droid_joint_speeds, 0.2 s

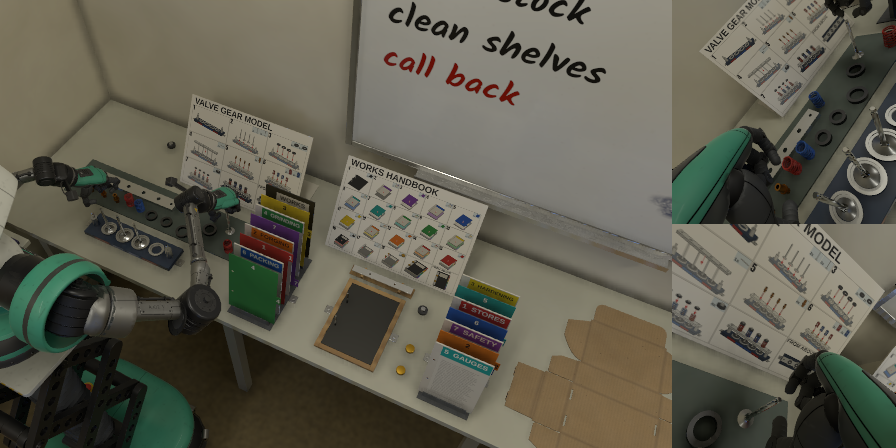R joints 45 33 -52 90 17 -70 58, 593 -168 114, 7 -1 -100, 98 -21 7, 15, tips 17 25 107, 17 68 108, 6 43 74, -10 40 66, -21 39 60. L joints 23 53 -38 118 35 -60 28, 462 173 124, 4 -1 -100, -93 36 -4, 26, tips 16 -18 108, 17 -75 107, 7 -43 71, -10 -41 63, -22 -39 56. Torso joints 298. Base. Camera -273 -937 1576, 54 25 -80, 46 -89 3

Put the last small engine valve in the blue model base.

[0.06, -0.11, 0.00, -0.19, -0.07, 0.04, 0.03, 0.84, 0.000, 0.000, 0.000, 0.000, 0.000, 0.000, 0.000, 0.000, 0.000, 0.000, 0.000, 0.000, 0.000, 0.000, 0.000, 0.25, -0.08, -0.13, -0.54, 0.57, 0.26, -0.79, 0.72, 0.001, -0.005, -0.004, 0.000, 0.000, 0.000, 0.000, -0.001, 0.005, 0.000, 0.000, 0.006, 0.003, 0.001, 0.007, 0.000, 0.000, 0.000, 0.00]
